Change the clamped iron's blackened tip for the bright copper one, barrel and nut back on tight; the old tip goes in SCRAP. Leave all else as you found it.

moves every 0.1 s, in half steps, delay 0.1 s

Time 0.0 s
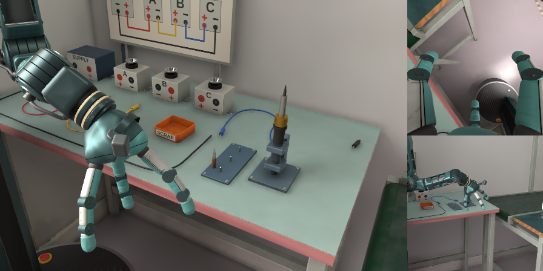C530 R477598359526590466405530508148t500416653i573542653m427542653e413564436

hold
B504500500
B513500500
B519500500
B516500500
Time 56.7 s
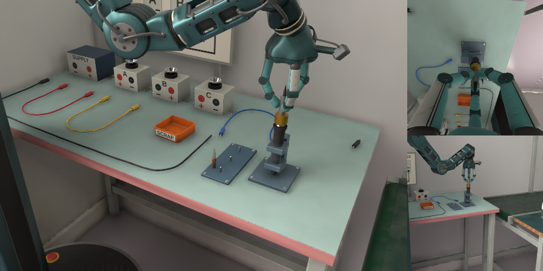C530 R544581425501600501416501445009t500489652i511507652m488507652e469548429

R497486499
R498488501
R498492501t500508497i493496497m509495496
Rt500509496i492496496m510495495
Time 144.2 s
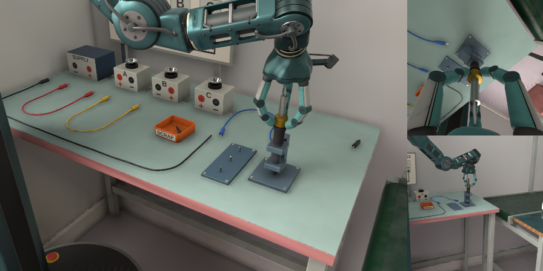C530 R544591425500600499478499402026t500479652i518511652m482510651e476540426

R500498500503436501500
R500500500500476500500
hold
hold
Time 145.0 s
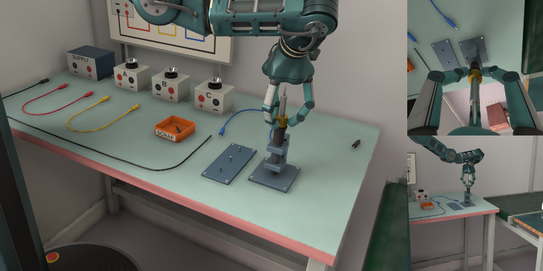C530 R544591425500600500525500403027t500477652i518510652m482511652e484530425

R500500500500566500500i499499499m501499499
R500502500500596500500t500507498i491495495m510494495
R499502503500608500500t500515494i482490489m518489489
R497500503500610500500t500519491i477487485m524486484
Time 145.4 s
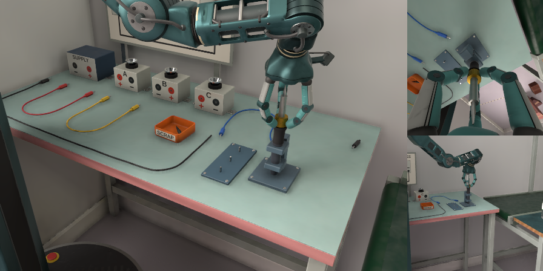C530 R544591424500600500479500402023t500477652i516509652m483510652e477539425

R500498504499612498500i479488487m523487485
R501498504499612498500t500516492m522487486
R501498504499612498500
R504498505499606498500t500517491i481489487
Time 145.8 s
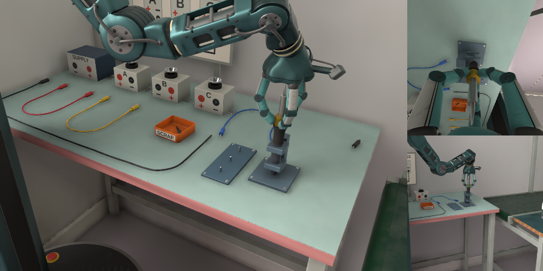C530 R543591424499600500409499458019t500479652i513508651m485509651e465551432

R504498505499568498500
R506498504499526498500
R503502501500496500500
hold
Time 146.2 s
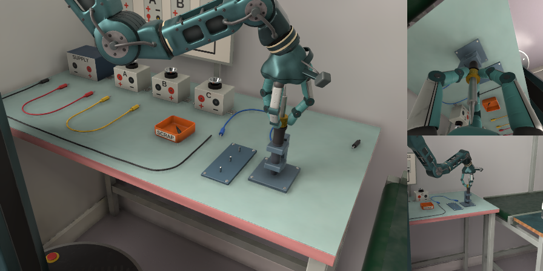C530 R543591424500600501400500496019t500478651i513508651m485509651e463553434

hold
R503500501i482489489m521487487
hold
Rt500515493i485491491m517489490
R505500502498500501500t500506498i494496497m507496497
R508500503498498501500t500499500i500500499m499500500
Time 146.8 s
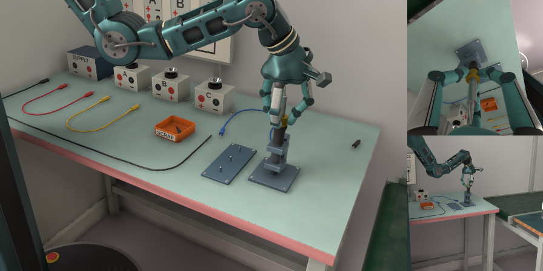C530 R543591424500600501400500492019t500478651i513507651m485509651e463552434

R508500503498492501500i501500500
R508502503498488501500t500499500
R505502502498484501500
R504500500500478500500t500501500
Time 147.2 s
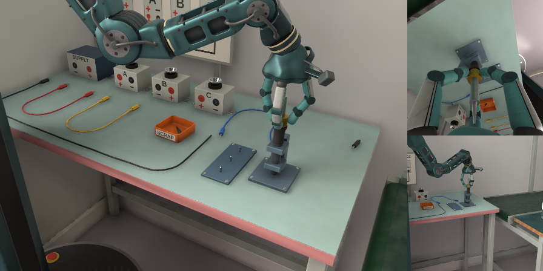C530 R543591425500600500401500486025t500477652i517510652m483510652e464552434

R504500500500460500500t500502500i496498498
R503500501500440500500i495497498
R504500500500428500500i494497497
R504500500500428500500i493496497
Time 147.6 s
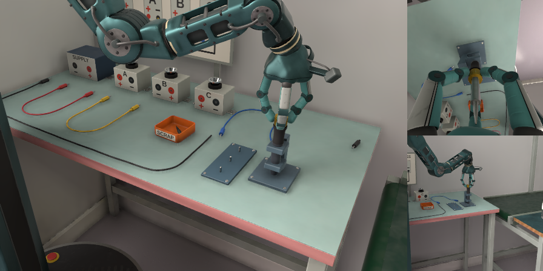C530 R543591425500600500411500455024t500479652i518510652m483510652e467550431

R503498501500452500500i493496497m502499499
R503498501500480500500i493496497
R503498501500494500500i492495497
Ri492495496m503498498
